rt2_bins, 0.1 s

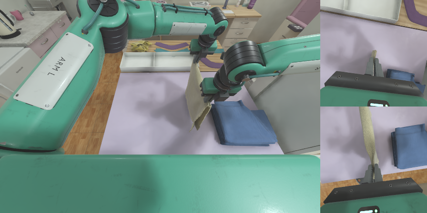R 409 -199 1116, 21 0 -98, 1 -100 0, 7. L 673 -197 1115, 31 1 -95, 0 -100 -1, 4. Base. Head 0 56. Camera 127 -3 1489, 55 0 -83, 0 -100 0

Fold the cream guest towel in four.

0 128 128 128 128 128 128 246 128 128 128 128 128 128 249 128 128 128 128 128
